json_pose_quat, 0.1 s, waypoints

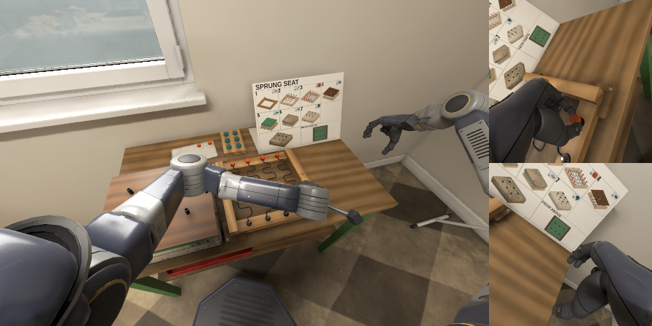R 654 -354 171, 0 0 -100, 90 43 0, 72, tips 15 3 125, 23 90 126, 6 91 126, -10 40 66, -21 39 60. L 423 -136 54, 0 0 -100, -97 25 0, 5, tips 16 -32 124, 16 -59 125, 7 -45 63, -10 -43 56, -22 -42 51. Base. Head 11 50. Camera 110 13 610, 63 13 -77, 19 -98 0
{"right": {"position": [0.654, -0.354, 0.171], "rotation": [0.000, -0.533, -0.846, 0.001], "gripper": 0.072, "thumb": [0.015, 0.003, 0.125], "index": [0.023, 0.090, 0.126], "middle": [0.006, 0.091, 0.126], "ring": [-0.010, 0.040, 0.066], "little": [-0.021, 0.039, 0.060]}, "left": {"position": [0.423, -0.136, 0.054], "rotation": [0.000, -0.612, 0.791, 0.001], "gripper": 0.005, "thumb": [0.016, -0.032, 0.124], "index": [0.016, -0.059, 0.125], "middle": [0.007, -0.045, 0.063], "ring": [-0.010, -0.043, 0.056], "little": [-0.022, -0.042, 0.051]}, "base": [0.000, 0.000, 0.000], "head": [0.196, 0.870]}

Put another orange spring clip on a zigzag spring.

{"right": {"position": [0.655, -0.354, 0.171], "rotation": [-0.001, -0.534, -0.845, 0.002], "gripper": 0.073, "index": [0.023, 0.089, 0.126], "ring": [-0.010, 0.040, 0.065]}, "left": {"position": [0.422, -0.135, 0.050], "gripper": 0.000, "thumb": [0.017, -0.042, 0.121], "index": [0.018, -0.048, 0.122], "ring": [-0.011, -0.043, 0.056]}, "head": [0.184, 0.872]}
